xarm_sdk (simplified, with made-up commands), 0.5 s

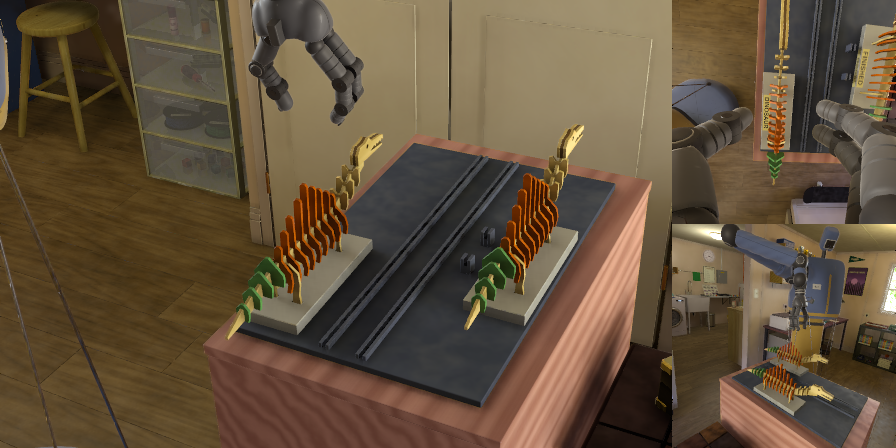R 586 -244 291, 18 9 -98, 72 -69 7, 70, tips 0 -47 176, 15 45 178, -15 45 178. Base. Camera 284 -1552 927, 20 82 -53, 96 -27 -5
arm.set_servo_cartesian([585.9, -244.1, 291.4, 176.1, -10.9, 47.2])
arm.set_gripper_position(389)
arm.move_thumb(0.0, -47.1, 176.3)
arm.move_index(15.2, 45.3, 177.8)
arm.move_middle(-15.2, 45.1, 177.9)
base.move(0.0, 0.0, 0.0)

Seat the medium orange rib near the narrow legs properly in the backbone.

finish()
